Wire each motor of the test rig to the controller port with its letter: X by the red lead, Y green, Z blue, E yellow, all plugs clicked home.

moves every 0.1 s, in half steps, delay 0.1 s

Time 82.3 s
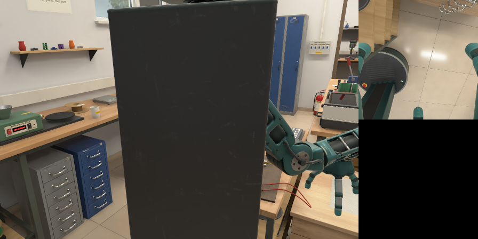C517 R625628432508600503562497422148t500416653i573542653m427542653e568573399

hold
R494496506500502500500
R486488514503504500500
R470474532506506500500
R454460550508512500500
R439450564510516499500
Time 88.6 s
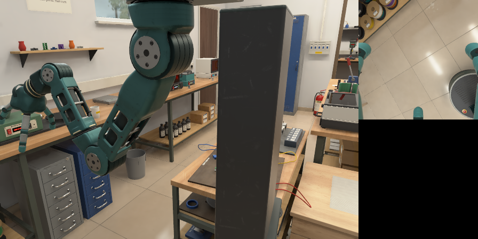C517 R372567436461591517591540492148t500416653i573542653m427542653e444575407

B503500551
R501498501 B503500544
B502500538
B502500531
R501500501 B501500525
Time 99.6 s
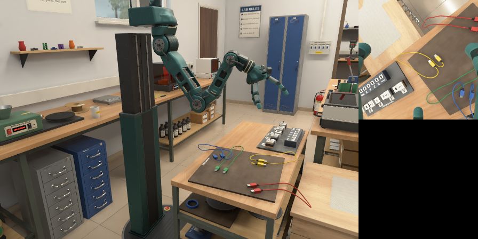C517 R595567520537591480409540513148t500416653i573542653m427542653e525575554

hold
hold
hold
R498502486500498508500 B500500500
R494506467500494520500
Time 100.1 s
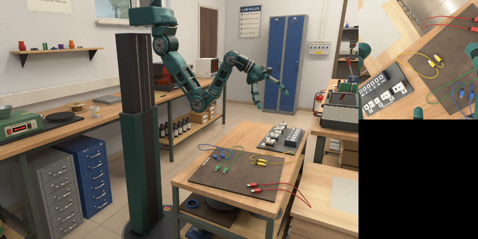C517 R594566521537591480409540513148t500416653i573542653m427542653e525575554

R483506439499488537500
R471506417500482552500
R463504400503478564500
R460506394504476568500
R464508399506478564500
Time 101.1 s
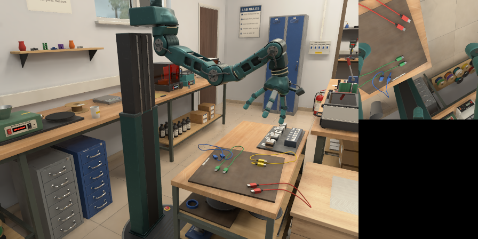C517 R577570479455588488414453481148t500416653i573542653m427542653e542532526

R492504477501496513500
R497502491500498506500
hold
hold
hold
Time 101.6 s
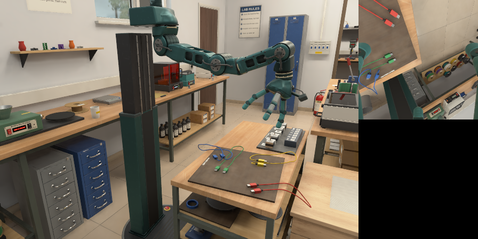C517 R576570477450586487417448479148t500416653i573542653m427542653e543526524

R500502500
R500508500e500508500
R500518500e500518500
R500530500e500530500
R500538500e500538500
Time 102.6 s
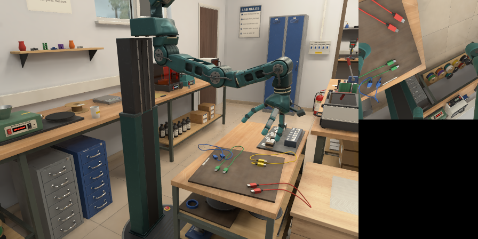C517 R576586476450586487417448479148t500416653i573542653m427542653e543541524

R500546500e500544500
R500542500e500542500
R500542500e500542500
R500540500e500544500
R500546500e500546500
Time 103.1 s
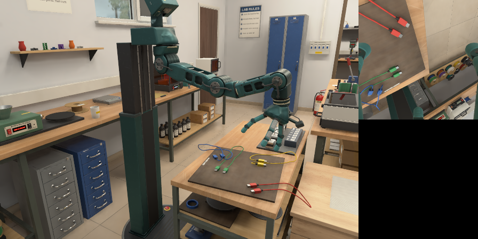C517 R576596476450586487417448479148t500416653i573542653m427542653e543550524

R501544501e500546500
R500548500e500548500
R500548500e500548500
R500548500e500548500
R500544500e500546500
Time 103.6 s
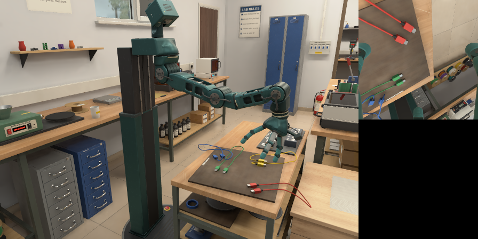C517 R576609476450586487417448479148t500416653i573542653m427542653e543562524

R500546500e500548500
R500548500e500548500
R500546500e500548500
R500548500e500548500
R500546500e500548500
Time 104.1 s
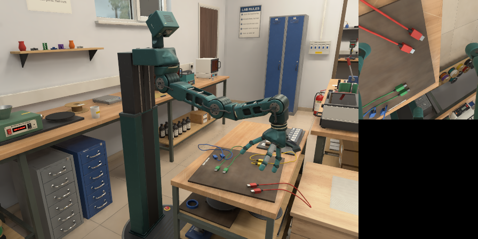C517 R576620476450586487417448479148t500416653i573542653m427542653e543574524

R499546501e500548500
R500538500e500542500
R500530500e501536499
R500518500e501524499
hold
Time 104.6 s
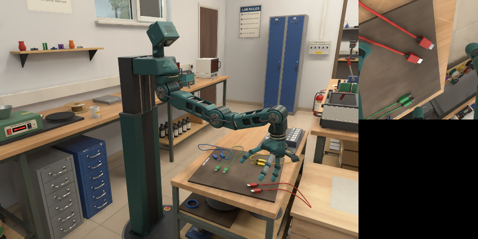C517 R576631476450586487417448479148t500416653i573542653m427542653e543586524

R500502500
hold
hold
hold
Rt500502499i496498500m504498500
Rt500517505i482490505m518490505
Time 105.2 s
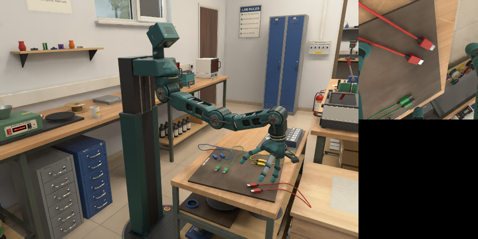C517 R576631476450586487417448479148t500416652i573542653m427542653e543586524

Rt500530507i480488505m520488505
Rt500530506i480488504m520488504
Rt500533501i480488501m520488501
Rt500536495i480488500m520488500
Rt500536490i480488498m520488498
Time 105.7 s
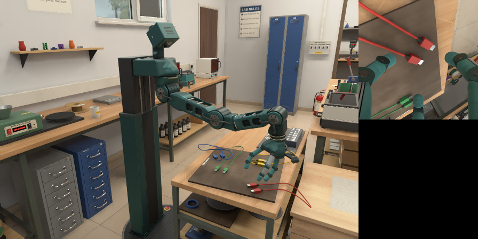C517 R576631476450586487417448479079t500458659i544525658m456525658e543586524

Rt500535485i482489497m518489497
Rt500531480i486492496m514492496
Rt500527478i491495496m509495496
Rt500522481
Rt500517484
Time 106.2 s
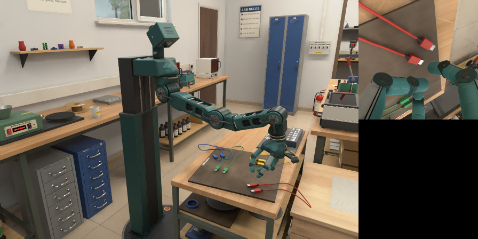C517 R576631476450586487417448479025t500515629i521512653m479512653e543586524

R500502500t500513484
R500510500500502500500t500507487
R499520499500504497500t500503493
R497534497500508494500t500500495
R494544497502510493500t500500496
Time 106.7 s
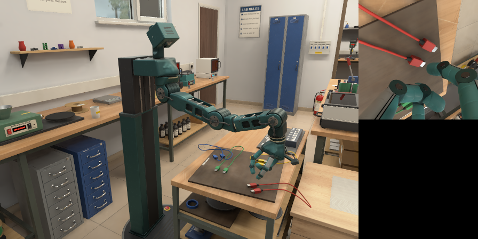C517 R576635476451587489415450481033t500527612i520512652m480512652e542589524

R494544497502508496500t500500495
R494538497500506497500t500500497
R499528499
R500518500
Rt500500501
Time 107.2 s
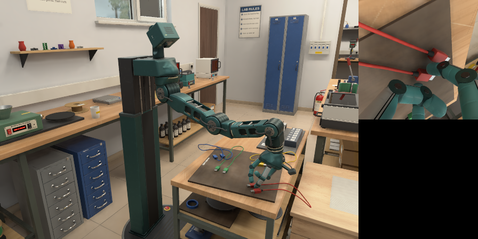C517 R575643476453588491414452485033t500527607i520512652m480512652e540593524

R500502500
Rt500500501
Rt500500501
Rt500500502
R497498500t500500502
Rt500500502
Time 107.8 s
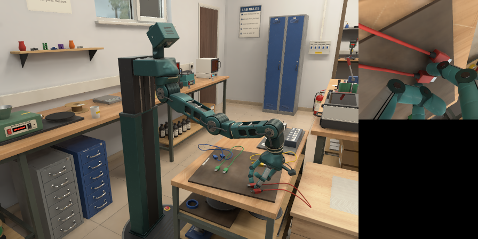C517 R575644476453588491414452485033t500527609i520512652m480512652e540593524

R497498500t500500502
hold
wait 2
Ri491495501m509495501
Ri487492496m514492496
Ri485492494m515492494
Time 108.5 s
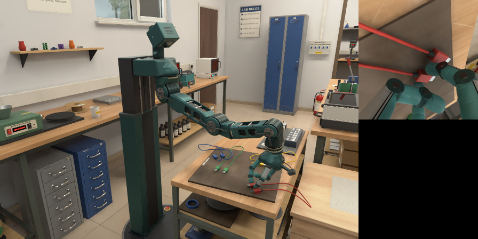C517 R575643476453588491414452485025t500527612i515509653m485509653e540594524

Ri483490490m517490490
Ri483490489m517490489
hold
hold
hold
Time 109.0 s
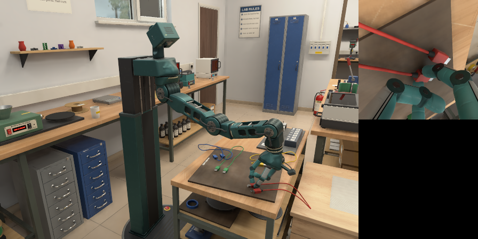C517 R575643476453588491414452485023t500527612i514508652m486508652e540594524

Ri484491490
hold
hold
R500486500
R504470504501498499500
R519454523503492492500
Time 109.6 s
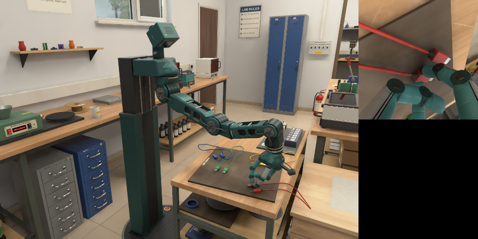C517 R575642476453588491414452485023t500527612i514508651m486508652e540593524

R537448548507484485500
R553454571509478478500
R563462581510476476500
R567470585512476475500
R569474587513476473500
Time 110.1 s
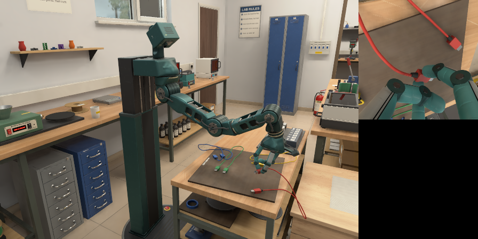C517 R587630491470595491411468468023t500527612i514508651m486508652e543598530

R566478589513478473500
R564478591515478475500
R563478592515480475500
R560478592515480475500
R559478593515480475500
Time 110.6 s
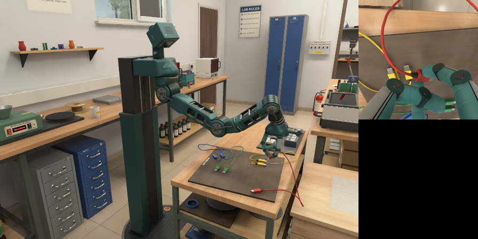C517 R604625514493600498415493448023t500527612i514508651m486508652e547602538

R557478595515482475500
R554480595516482476500
R553480596516482476500
R551480597518484475500
R548480600518484475500
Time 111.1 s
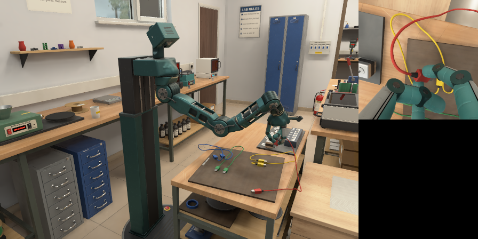C517 R618620536512599510424516436023t500527612i514508651m486508652e550604544

R546482600519484476500
R546482600519486476500
R544484602522486476500
R543484603522486476500
R540486603525486477500
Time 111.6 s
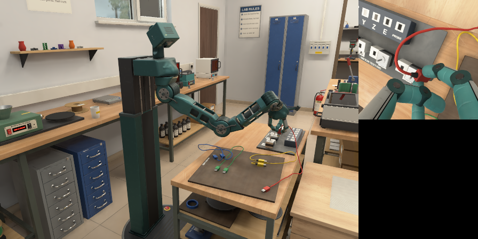C517 R631614566530590531441543432023t500527612i514508651m486508652e552608556

R540488603525488477500
R538492604527488477500
R536492607527488477500
R534498606530490477500
R533506604533490480500
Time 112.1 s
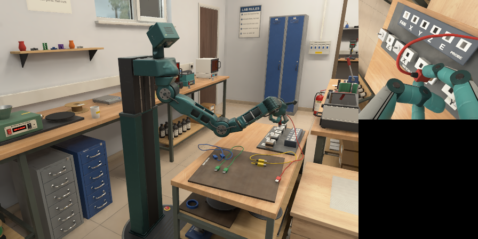C517 R641611593542573554459568439023t500527612i514508651m486508652e553612566

R532524597534492481500
R529542586533492482500
R520558556523496489500
R512560524511498495500
R503548506
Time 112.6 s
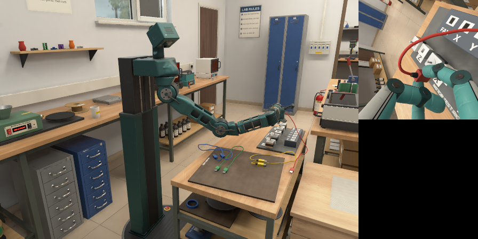C517 R648618614546552572472585456023t500527612i514508651m486508652e552615572

R500532500
hold
R500504500
hold
hold
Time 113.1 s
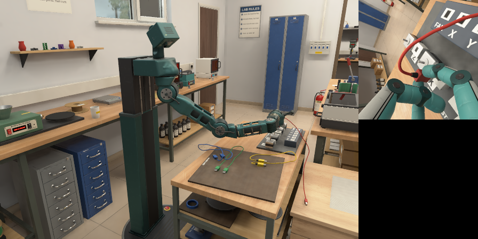C517 R648625614546551573473586457023t500527612i514508651m486508652e551616572

hold
R501506499500500497500
R501514499
R503514497500500497500
R501510499500500497500
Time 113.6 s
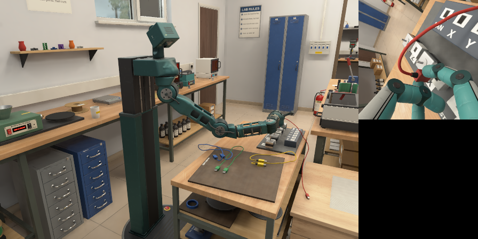C517 R648627614547550573474586457023t500527612i514508651m486508652e551616572

R501510499
R499512499
R500512500
R500514500
R500512500
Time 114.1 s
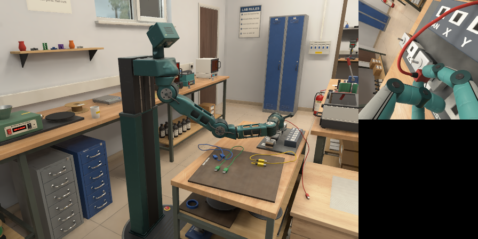C517 R649630614548550573475587457023t500527612i514508651m486508652e551616572

R500514500
R501512501
hold
hold
hold
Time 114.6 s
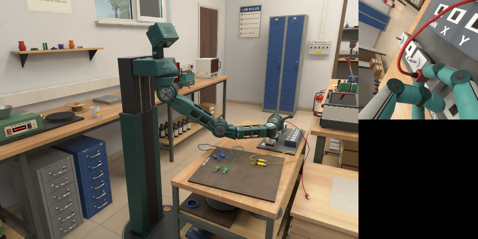C517 R649631614548549573475587457023t500527612i514508651m487508651e551616572

R501516504
R501522504
R503524506
R504528504
R504530507
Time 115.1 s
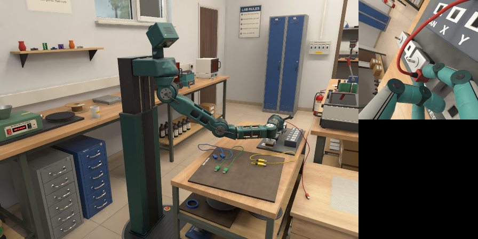C517 R649632614548549573476587457023t500527612i514508651m487508651e552615572

R504532507
hold
hold
R503516503
R501508501
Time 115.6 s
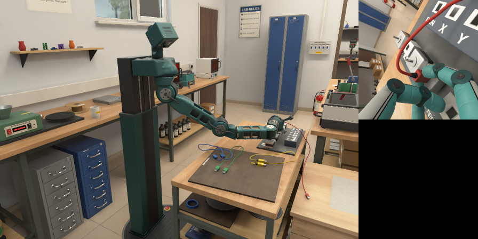C517 R649633614548549573476587457022t500527612i514508650m487508651e552615572

R501504501
R500500500
R500498500
R500496500
hold
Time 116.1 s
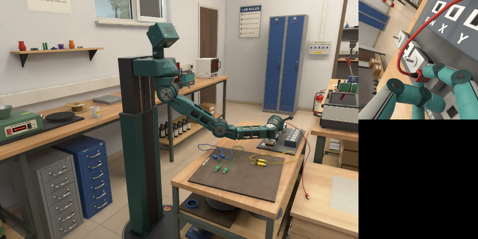C517 R649633614547550572475587457023t500527612i514508651m486508651e551616572

R500496500
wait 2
Ri509505499m491505499
Ri508505498m492505498
Ri508505498m492505498
Ri506503501m494504501
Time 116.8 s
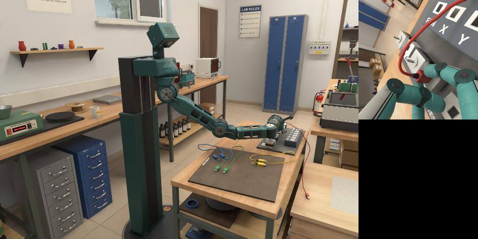C517 R649632614548550573475587457030t500527612i518511649m482511650e551616572

Ri501501502m499501502
Ri499499503m502499503
hold
Ri498499501
hold
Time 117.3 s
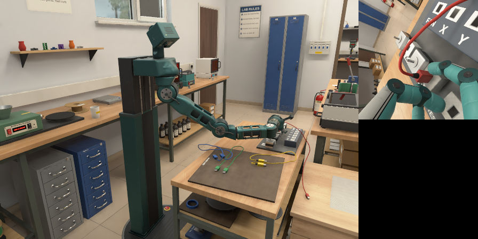C517 R649632614548550573475587457034t500527612i521512652m479512652e551616572

hold
Ri490494499m511494499
Ri486492495m515492494
Ri485492494m515491493
Ri484491491m517490489
Ri483490490
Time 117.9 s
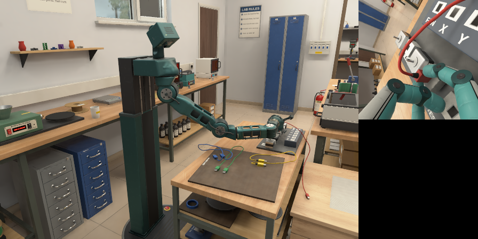C517 R649633614547550572475587457023t500527612i514508651m486508651e551616572

hold
Ri484491490
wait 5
R499496499
R499494499
hold
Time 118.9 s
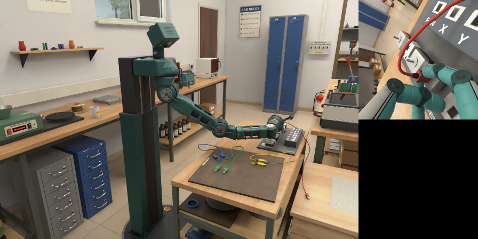C517 R649633614547550572475587457023t500527612i514508651m486508651e551616572

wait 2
R499492499
R499490499
R499486499
R499480499
R497476497
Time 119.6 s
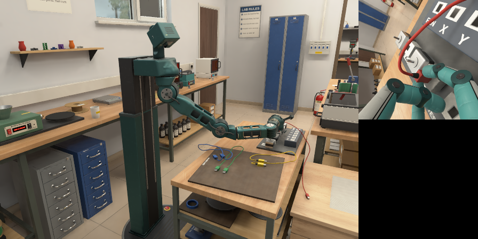C517 R649632614547550572474586457023t500527612i514508651m486508651e551616573

R497474497
R497482497
R500480500
R501472501
R499466501
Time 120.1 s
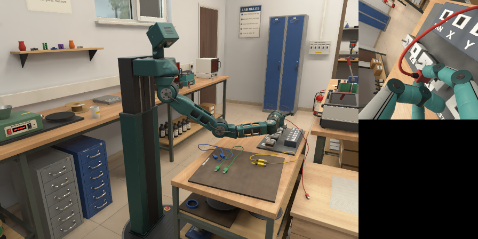C517 R649625614548550573475587457023t500527612i514508651m486508651e551616572

R497464500
R499468499
R500482500
hold
R500500500
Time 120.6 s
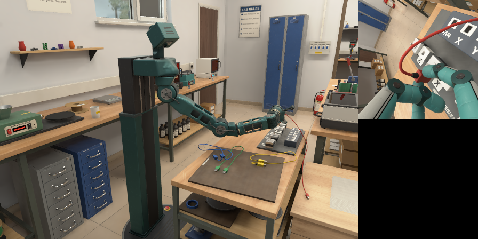C517 R649618614548550572475587457023t500527612i514508651m486508651e552615572

hold
hold
hold
hold
R501502501
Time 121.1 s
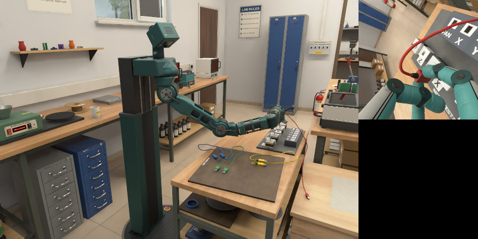C517 R649618614547550573475587457023t500527612i514508651m486508651e552615572

hold
hold
hold
R500492492
R500480483
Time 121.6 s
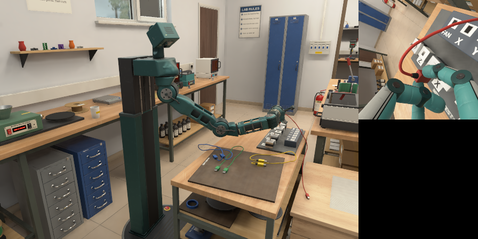C517 R649619614547550573475587457023t500527612i514508651m486508651e552615572

R504462466500502500500
R505448453499506501500
R507438441499510501500
R507432441499512501500
R507430438499514501500
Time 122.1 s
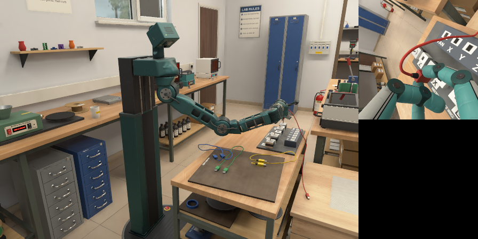C517 R650607603551551570472586458023t500527612i514508651m486508651e554612568

R506430439497516503500
R506430439499516501500
R506426442497514500500
R506424445497514500500
R504424446499516501500
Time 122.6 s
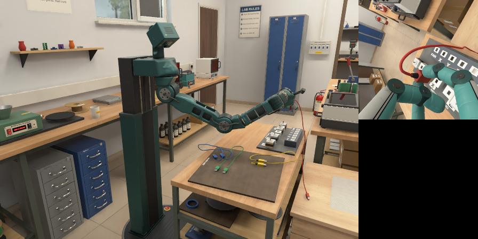C517 R652589588558553562466585460023t500527612i514508651m486508651e556605561

R501424449500516500500
R500420450500514500500
R500418453500514500500
R498418458500516500500
R497418459500516497500
